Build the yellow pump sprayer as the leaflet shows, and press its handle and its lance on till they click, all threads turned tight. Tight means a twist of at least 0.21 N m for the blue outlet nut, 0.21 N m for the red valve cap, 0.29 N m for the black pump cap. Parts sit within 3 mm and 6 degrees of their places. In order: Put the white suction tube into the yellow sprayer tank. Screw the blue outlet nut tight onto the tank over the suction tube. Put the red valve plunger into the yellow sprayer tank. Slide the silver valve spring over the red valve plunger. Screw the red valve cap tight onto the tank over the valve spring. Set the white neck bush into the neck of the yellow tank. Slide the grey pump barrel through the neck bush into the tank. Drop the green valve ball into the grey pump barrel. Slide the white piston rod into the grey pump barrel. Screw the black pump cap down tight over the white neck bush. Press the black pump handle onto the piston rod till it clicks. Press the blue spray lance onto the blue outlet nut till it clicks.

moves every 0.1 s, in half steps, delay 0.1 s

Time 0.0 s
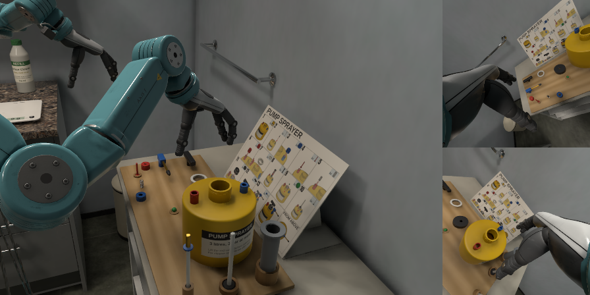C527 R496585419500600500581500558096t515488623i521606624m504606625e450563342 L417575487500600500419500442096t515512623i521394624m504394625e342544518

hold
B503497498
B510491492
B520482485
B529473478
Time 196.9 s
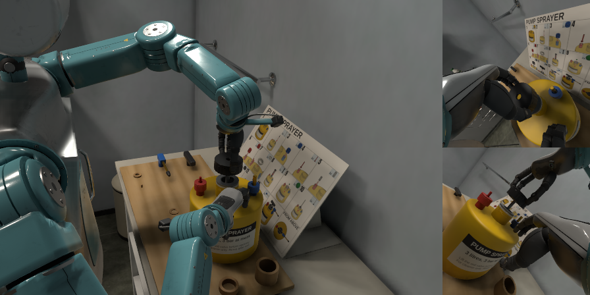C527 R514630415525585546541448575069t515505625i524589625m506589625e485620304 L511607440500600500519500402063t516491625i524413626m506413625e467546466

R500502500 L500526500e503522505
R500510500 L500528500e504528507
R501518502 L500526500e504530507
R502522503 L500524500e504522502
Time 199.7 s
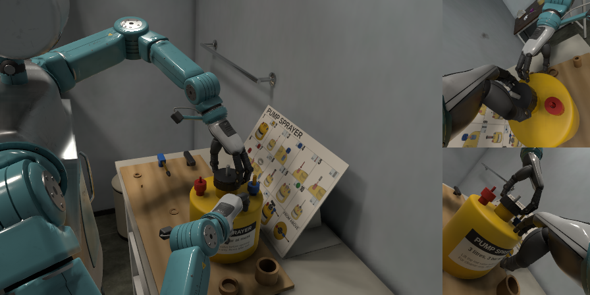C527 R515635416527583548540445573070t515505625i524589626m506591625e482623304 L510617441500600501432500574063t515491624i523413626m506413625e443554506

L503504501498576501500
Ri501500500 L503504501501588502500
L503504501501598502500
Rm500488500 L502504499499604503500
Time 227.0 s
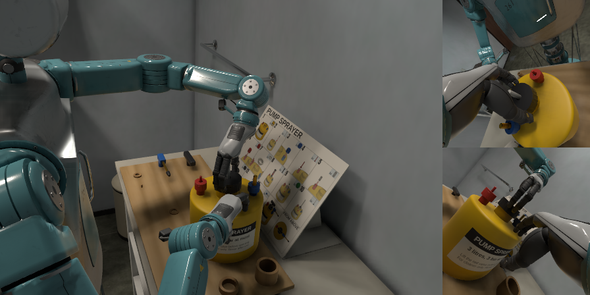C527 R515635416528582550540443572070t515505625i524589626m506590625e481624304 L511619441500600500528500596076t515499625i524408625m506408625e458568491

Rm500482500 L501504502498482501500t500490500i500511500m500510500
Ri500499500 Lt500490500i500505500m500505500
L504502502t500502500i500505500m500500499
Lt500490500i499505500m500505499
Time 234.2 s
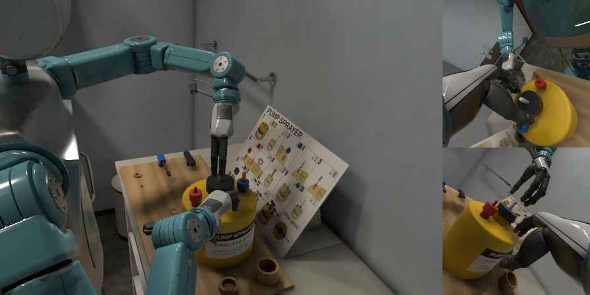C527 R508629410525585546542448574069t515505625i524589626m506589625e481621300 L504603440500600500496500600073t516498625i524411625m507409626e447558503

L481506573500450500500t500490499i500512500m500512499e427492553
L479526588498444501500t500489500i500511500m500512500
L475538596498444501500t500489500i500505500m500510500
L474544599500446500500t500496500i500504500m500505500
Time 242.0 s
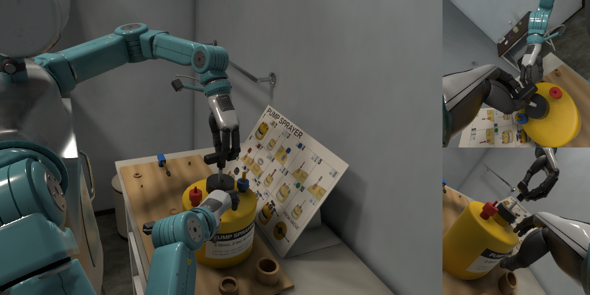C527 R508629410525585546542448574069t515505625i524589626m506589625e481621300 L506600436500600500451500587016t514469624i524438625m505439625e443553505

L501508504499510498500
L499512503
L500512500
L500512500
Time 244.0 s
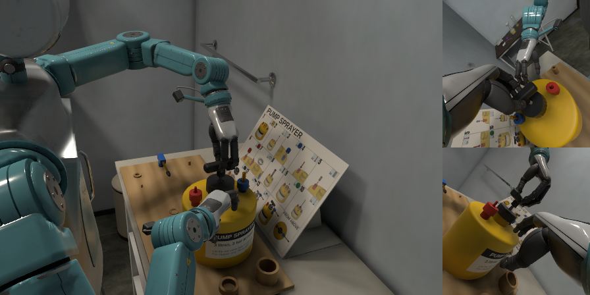C527 R508629410525585546542448574069t515505625i524589626m506589625e481621300 L507606437501600500454501589016t515470624i524439625m505439625e443557506

L500478500
L499470498
L500474500
L500476500
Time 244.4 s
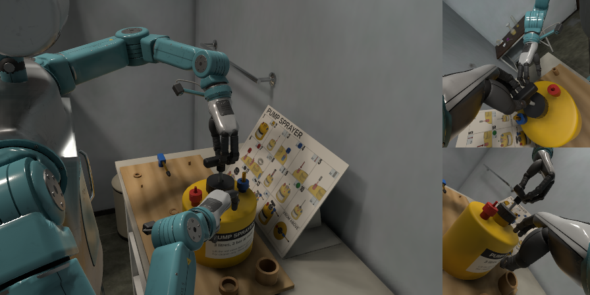C527 R508629410525585546542448574069t515505625i524589626m506589625e481621300 L506602436501600500455501589016t515470624i524439625m505439625e443555505

L500484500
hold
hold
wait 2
L500516500
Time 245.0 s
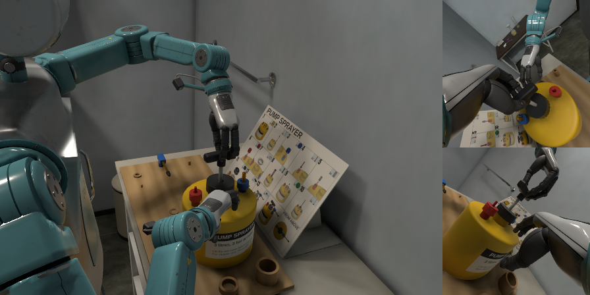C527 R508629410525585546542448574069t515505625i524589626m506589625e481621300 L506599437501600500455501589016t515470624i524439625m505439625e443554505

L500530500
L500534500
L500530500
L500518500
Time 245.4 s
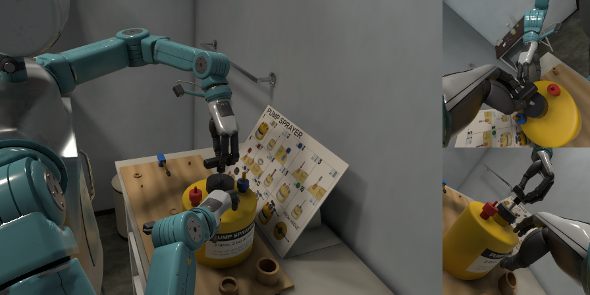C527 R508629410525585546542448574069t515505625i524589626m506589625e481621300 L507605436500600500455501589016t515470624i524439625m505439625e443557506

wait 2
L500502500t502478493i499510497m500511496
Lt501492498i500503499m500504499
Lt500501500i500499500m500499500
Lt500501500m500499500
Lt500501500i500498500m500498500
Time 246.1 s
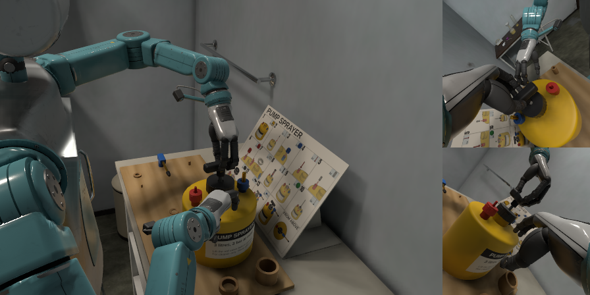C527 R508629410525585546542448574069t515505625i524589626m506589625e481620300 L507606436501600500454501589018t515471624i524438625m505439626e443557506

Lt500502500i500497500m500498500
Lt500505500i500494500m500493500
Lt500507500i500492500m500492500
Lt500504500i500495500
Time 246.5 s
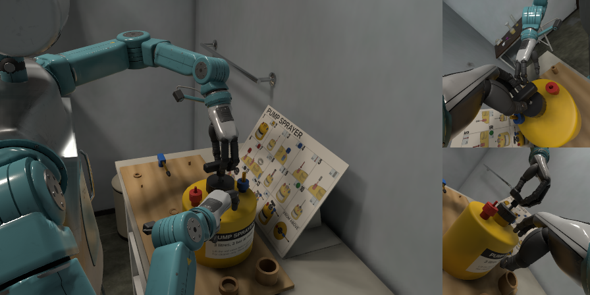C527 R508629410525585546542448574069t515505625i524589626m506589625e481621300 L506606436500600500455501589027t515475624i524433625m505434626e443557506

Li500497500m501497500
hold
hold
hold
L500478500e499480498
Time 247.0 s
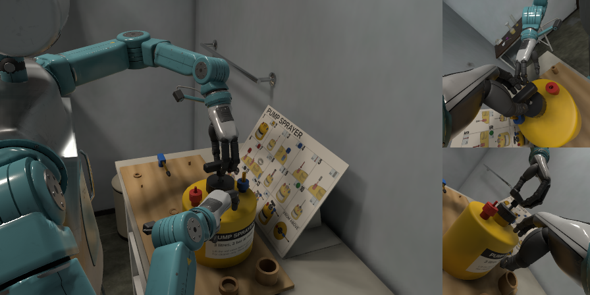C527 R508629410525585546542448574069t515505625i524589626m506589625e481621300 L507606436500600500455501589034t515478624i524429625m506429626e443557506

L498458504500498500500t501502500i500497500m500497500e494474502
Re503498498 L488454522500490500500e476476514
L475466545501480502500m500497500e451478531
L462492569500466500500
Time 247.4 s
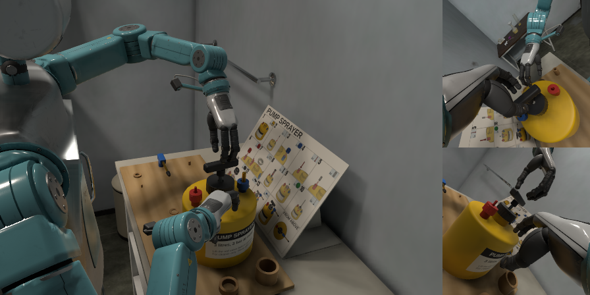C527 R508629410525585546542448574069t515505625i524589626m506589625e481620300 L504598441501600500448500585038t515480624i524426625m506426626e438552508

L453522584500454500500t500501500
L452536590500454500500
L452542590500460500500
L452544587501464502500
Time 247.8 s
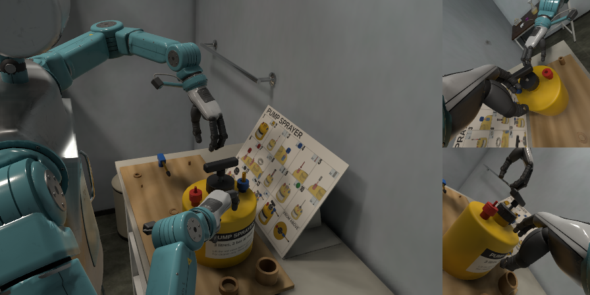C527 R508629410525585546542448574069t515505625i524589626m506589625e481620300 L495603458501600500426501567039t515480624i524426625m507426626e423553517

L452546587501464502500e411520521
L453546589500464500500
L453544589500464500500
L451544588501462502500
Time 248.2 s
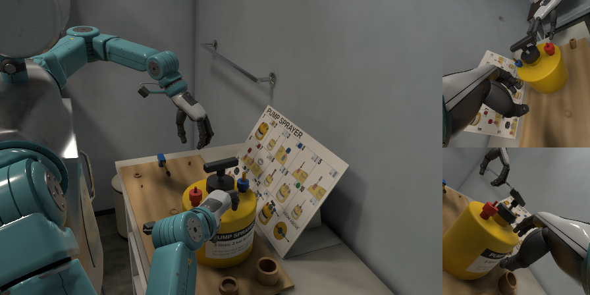C527 R508629410525585546542448574069t515505625i524589626m506589625e481620300 L485613477501600500410501544039t515480624i524426625m506426626e402559522

L452544587501462502500
L452544587500464500500
L453544589500464500500
L453546589501464502500
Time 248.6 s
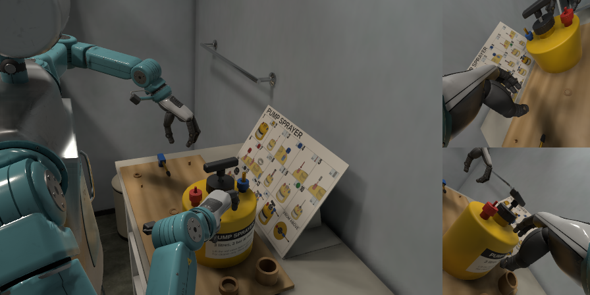C527 R508629410525585546542448574069t515505625i524589626m506589625e481620300 L474623496501600500402501518039t515480624i524426625m506426626e384565521

L452546587501464502500
L452544587500462500500
L452544587500460500500
L454550586501458502500
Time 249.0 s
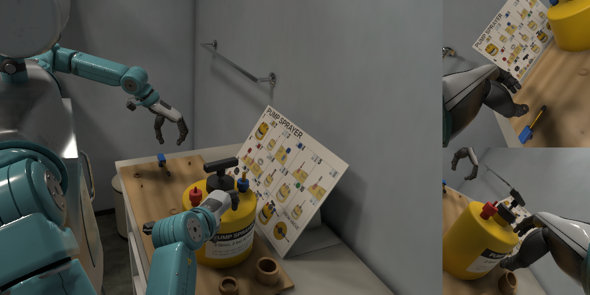C527 R508629410525585546542448574069t515505625i524589626m506589625e481621300 L464632515500600499401500490039t515480624i524426625m506426626e371568518

L456556582503456501500
L463560568502464499500
L473560549500478500500
L486550526500490500500
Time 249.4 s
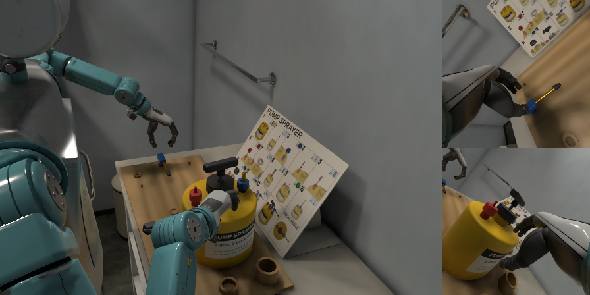C527 R508629410525585546542448574069t515505625i524589626m506589625e481621300 L455645531500600500407500463040t515480624i524426625m506426626e366568516

L497538509
L498520501
L500506500
hold
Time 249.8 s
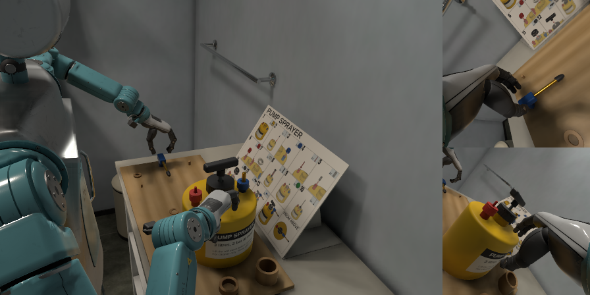C527 R508629410525585546542448574069t515505625i524589626m506589625e481621300 L454651533500600500408500460040t515480624i524426625m506426626e368569517

hold
hold
L502514499
L502530499
L502536499
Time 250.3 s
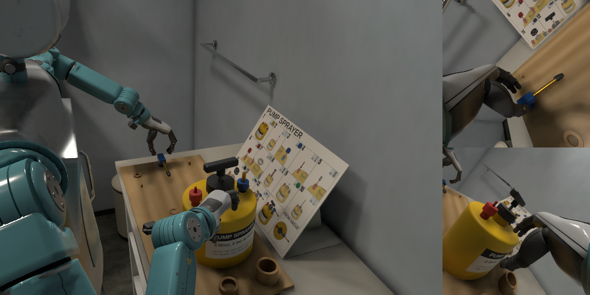C527 R508629410525585546542448574069t515505625i524589626m506589625e481621300 L454655533500600500408500460040t515480624i524426625m506426626e370569517

L500530500
L500518500
hold
hold
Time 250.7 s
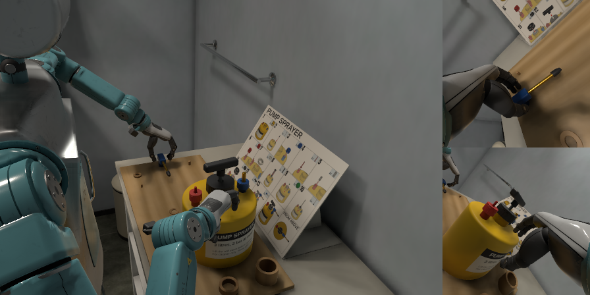C527 R508629410525585546542448574069t515505625i524589626m506589625e481621300 L455659533500600500408500460040t515480624i524426625m506426626e372570518

Lt500497500i500502500m500504500
Lt500491500i500508500m500509500
Lt500488500i500511500m500513500
Lt500489500i500511500m500513499
Lt500490500i500511500m500506499
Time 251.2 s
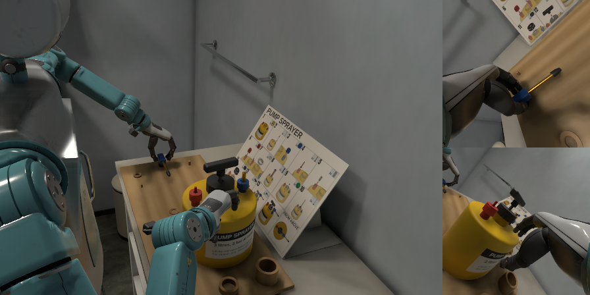C527 R508629410525585546542448574069t515505625i524589626m506589625e481621300 L455659533500600500408500460022t515472625i524434625m507436626e372570518

Lt500501499i500502500m500501499
Lt501490497i499503499m499505498
Lt502479492i498507497m499511496
Lt503470488i498512495m499514493
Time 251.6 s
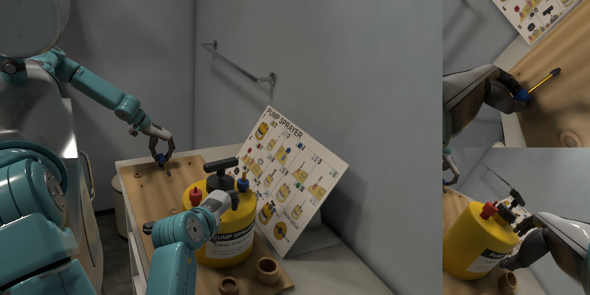C527 R508629410525585546542448574069t515505625i524589626m506589625e481621300 L455659533500600500408500460019t515472625i524438626m507438625e372570518

Lt503472489
Li498513495m499515493
hold
hold
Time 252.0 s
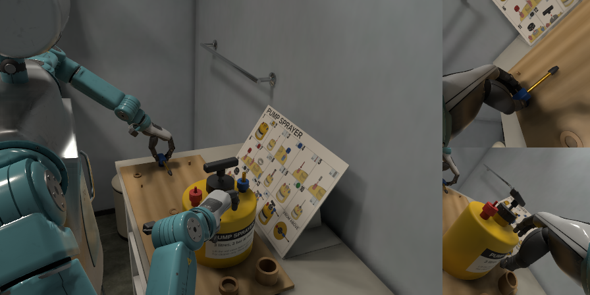C527 R508629410525585546542448574069t515505625i524589626m506589625e481621300 L455659533500600500408500460016t516469624i524438625m506438625e372570518

L500482500
L500462500
L502450496500496500500
L510446486500492500500
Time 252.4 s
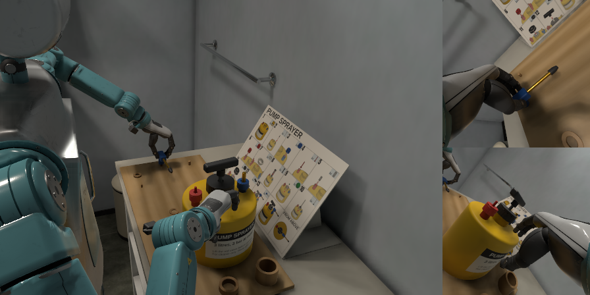C527 R508629410525585546542448574069t515505625i524589626m506589625e481621300 L455655533500600500408500460016t516469624i524438625m506439625e370569517

L528440467500480500500
L544438444500466500500
L556440429500456500500
L560446424499454498500
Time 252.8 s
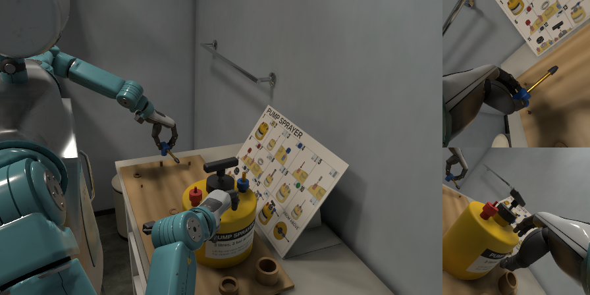C527 R508629410525585546542448574069t515505625i524589626m506589625e481621300 L461641524500600500417500444016t516469624i524438625m506439625e374568519

L563452422501454497500
L564454419501456497500e629486517
L564456419499458498500
L565454421500458500500
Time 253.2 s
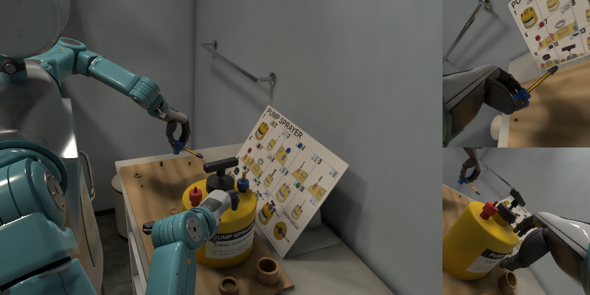C527 R508629410525585545542448574069t515505625i524589626m506589625e481621300 L475630507503600500440502420016t516469624i524438625m506439625e400566522

L564456419500456500500
L564456419499458498500
L563456417499458498500e637470442
L563456417500458500500e630442425
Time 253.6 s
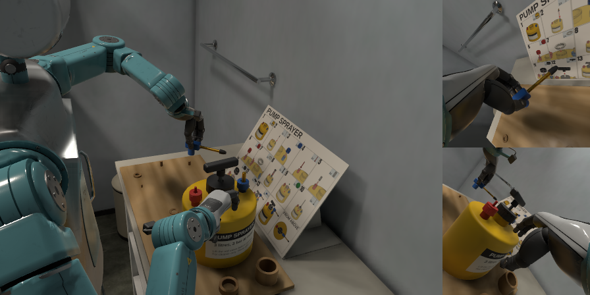C527 R508629410525585545542448574069t515505625i524589626m506589625e481621300 L489621489504600500469501405016t516469624i524438625m506439625e431562514

L564454419502458499500e617432412
L564454419502458499500e600428402
Re502500499 L564454419502458499500t501473489m500514494e587432389
L565454418501458497500e573436379
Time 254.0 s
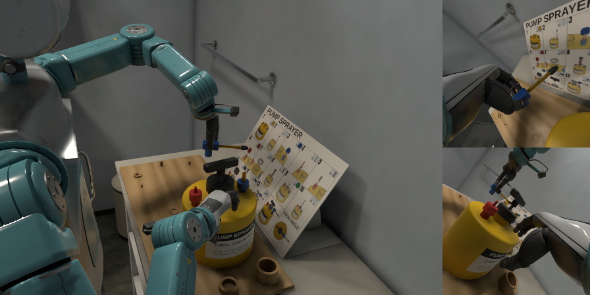C527 R508629410525585545542448574069t515505625i524589626m506589625e481621300 L501612474504600502496502400016t516469624i524438625m506439625e449551499

L564458416501456497500e563452371
L563460417501454497500e558482370
L560472421501456497500e550520380
L553492431501460497500
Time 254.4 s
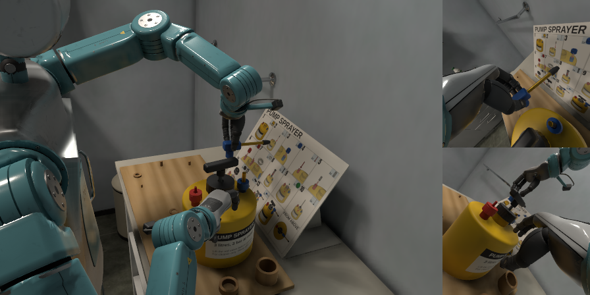C527 R508629410525585546542448574069t515505625i524589626m506589625e481620300 L515603456504600504530503404016t515469624i524438625m507438626e464541472

L536514457501472497500
L518526481501486497500
L505522497
hold
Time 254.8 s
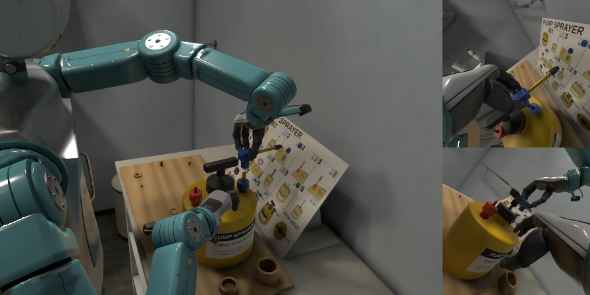C527 R508629410525585546542448574069t515505625i524589626m506589625e481620300 L523604446504600505549503413016t515469624i524438625m507438626e470550454

hold
hold
hold
L500506500
L500512500499502503500
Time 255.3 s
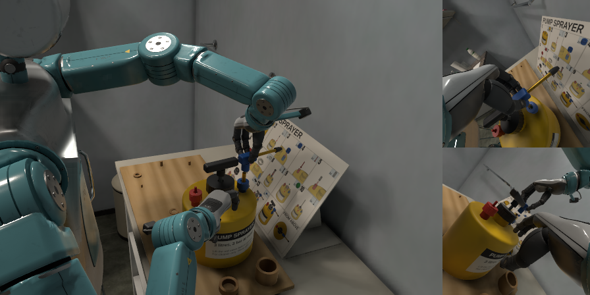C527 R508629410525585546542448574069t515505625i524589626m506589625e481620300 L523605446504600505549502413016t515469624i524438625m507438626e470550454

L500514500
R500502500 L500514500t503473489i498514495m499515493
R506510501 L500514500e502518506
R512520504 L500516500
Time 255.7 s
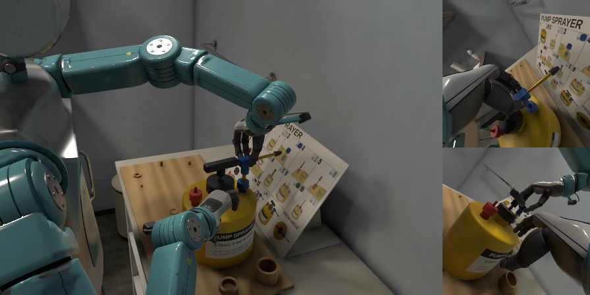C527 R508629410525585546542448574069t515505625i524589626m506589625e481620300 L523609446503600505548503413016t515469624i524438625m507438626e471553454

R512524504 L500518500
R507524503 L500518500
R502524503 L500518500
R503524505 L498518501e502518506
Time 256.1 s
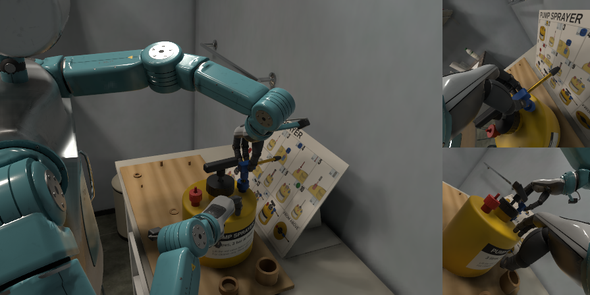C527 R510634411525585546542447574070t515505625i524589626m506590625e480621300 L523612446503600505548503413016t515469624i525438625m507438626e471556455

R503530505 L500518500e502522506
R503534505 L500524500
R505534504i500499500m501496501 L503530501
R505530504m501494501 L503536501i497512496
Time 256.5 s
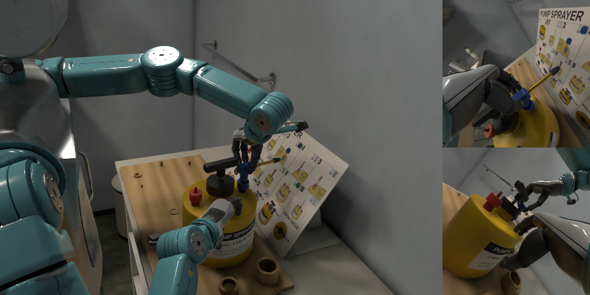C527 R510635412527583549540444572073t515505625i523591625m506594624e478623300 L522613446504600506549503413016t515469624i525438625m507439625e471558456

Rm501493501 L502534499
Ri500497500m501492501
Ri501496500m501491501
Rm501490502
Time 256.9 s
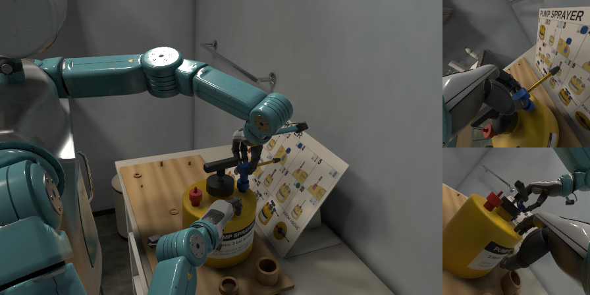C527 R510635412528582549540443572073t515504624i524591625m506594625e478623300 L522614446505600506549503413016t515469623i524438625m507439624e471558456

Rm501489501
Ri500496501m500488501
hold
Ri500496501m500487501 L502522499
Ri500496501m500486501 L502510499
Ri500496501 L502500499
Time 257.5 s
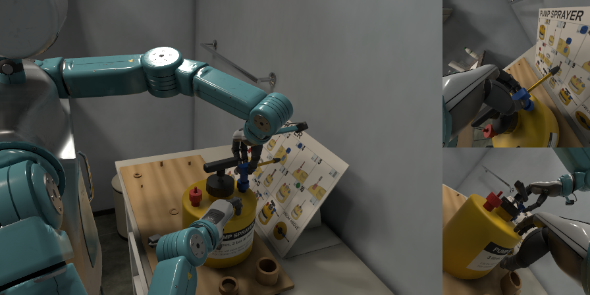C527 R510635412528582550540443572071t515504624i524589625m506592625e478623300 L522613446504600506549503413016t515469623i524438625m507438625e471558456

Rm500486501 L500494500e497486499
Ri500497501m500486501 L500494500e499484496
Rm500486500 L502494499
Rm500486500
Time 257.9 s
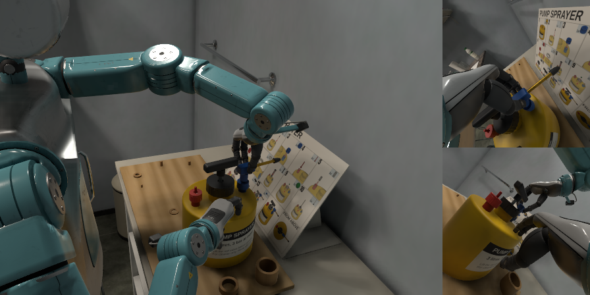C527 R510635412528582550540443572070t515504624i524588626m506591626e478623300 L522613446503600505548503413016t515469624i524438625m507438625e471557455

Rm500485500
Ri500498500
Ri500499500 L500498500
Rm500485499 L500500500
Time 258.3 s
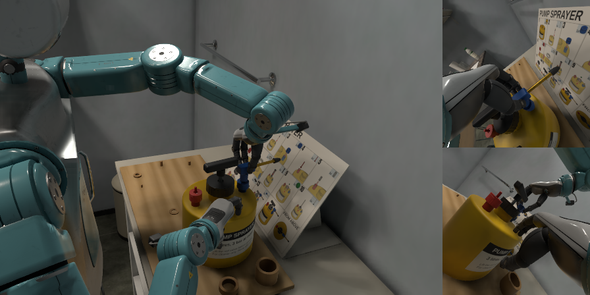C527 R511635412528582550540443572070t515504624i524588626m506591626e478623300 L522613446503600505548503413016t515469624i524438625m507438625e471556455

hold
Rm500484499 L502500499
hold
Ri501500500
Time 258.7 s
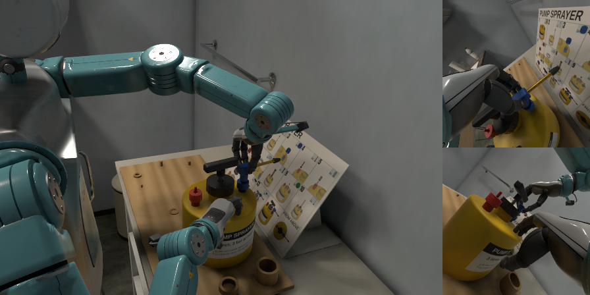C527 R511635412528582550540443572070t515504624i524588626m506591625e478623300 L522613446503600505548503413016t515469624i524438625m507438625e471557455

Rm500484499 Lt502477492i498511496m499513494
Lt501490498i499505499m499506498
L500500500498498501500t500501500i500499500m500499500
Ri499500500m500483499 L502502499498496501500
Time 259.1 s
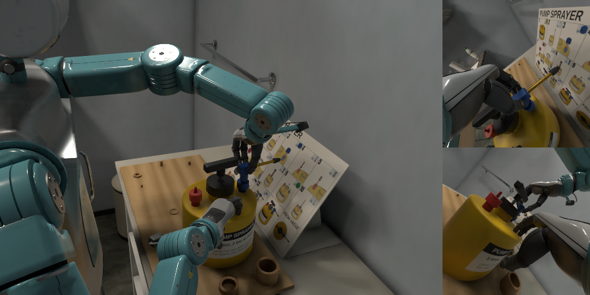C527 R511635412528582550540443572070t515504624i524589625m507591625e478623300 L522613446503600505548503413017t515470624i523437625m507438626e471557455

L502502499t500501500i500498500m500498500
R501524497 L503502501500498500500t500502500i500498500m500498500
R501512497 L501502502500496500500t500504500i500496500m500496500
R499500496m500482499 Lt500507500i500493500m500493500
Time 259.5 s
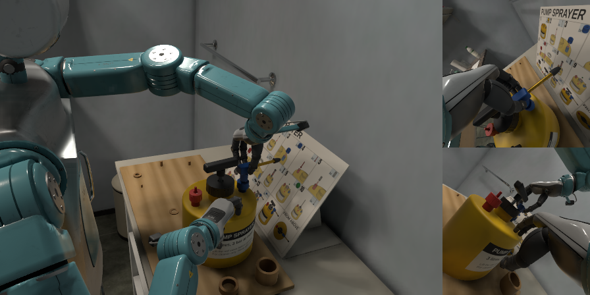C527 R511635412527583549540444573070t515504624i524589625m507590625e478623300 L522613446503600505551503414023t515473624i524434625m507434626e471557455

R498488494 Lt500505500i500495500
R496484493
R498482494m499492499 Li500499500
R498486497m500503500
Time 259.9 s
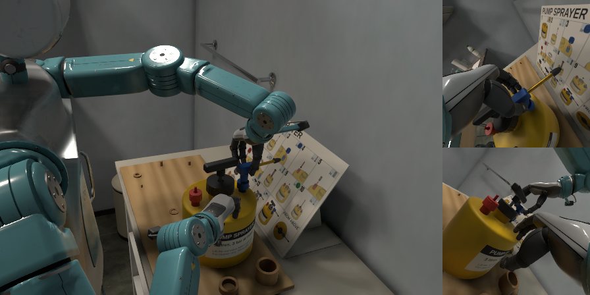C527 R510632411526585546542447574062t515504624i523589625m507574624e480621300 L522613446503600505551503414033t515477624i524429625m507428626e471557455

Rm500513501
Rm500514501
Rm500511501
Rm500505500
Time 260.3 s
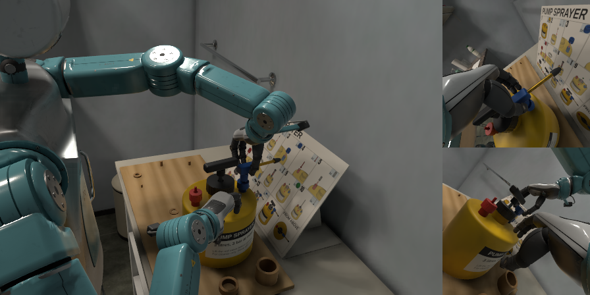C527 R510630411525585546542448574068t515505625i523589625m506586625e482621300 L522613446503600505551503414034t515478624i524429625m507428626e471557454

hold
hold
R506484494 L500478500e499482496
R513468484 L500454500t500503500i500497500m500498499e494462494
R531468463 L496442508500504500500t500509500i500492500m500492499e490450507
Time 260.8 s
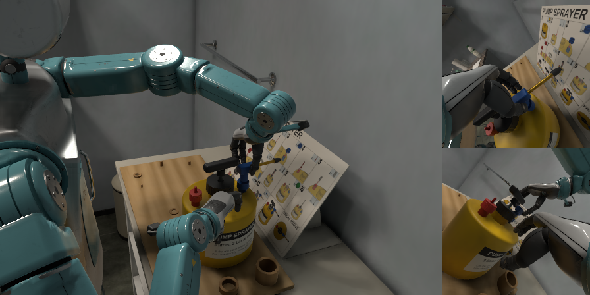C527 R510629410525585546542448574069t515505625i523589625m506589625e482620300 L522612446503600505551503414034t515478624i524429625m507428626e471556454

R546480443 L488446518500510500500t500514500i500486500m500487500e487452528
R552486437 L477460537500520500500t500516500i500485500m499485500e477454563
R548492439 L468474553500530500500t500511500e468450582
R537496454 L462484562501536502500e455440580
